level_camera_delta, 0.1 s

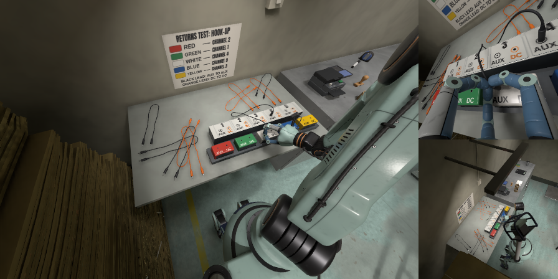R 269 546 403, -57 47 67, 60 80 -5, 1, tips 0 -5 133, 12 2 132, -8 3 132. Base. Camera 1503, 0 85 53, 100 0 0

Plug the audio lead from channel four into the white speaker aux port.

R500506500499500500499t500510494i489499493m510495493 B500500500
